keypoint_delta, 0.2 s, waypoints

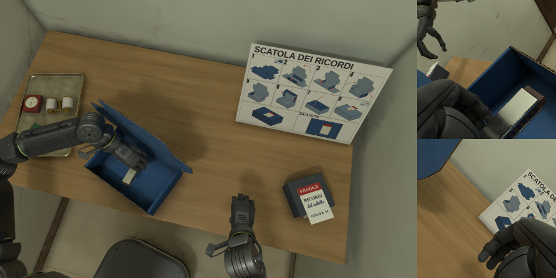R 70 856 86, 2 98 21, 9 -21 97, 26, tips 12 20 105, 18 58 105, 3 59 105, -11 59 102, -23 61 92. L -245 904 228, 9 100 -3, -82 9 56, 21, tips 13 -21 104, 18 -55 105, 3 -54 105, -11 -53 102, -23 -50 92. Base. Camera 1769, -1 94 33, 100 1 0

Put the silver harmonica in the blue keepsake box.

R500500500501499505500501496t500500500m500501499r500501499l500500500 L506542500503499489479503505t499479493i499512497m500506498r501503499l500499500 B500500500
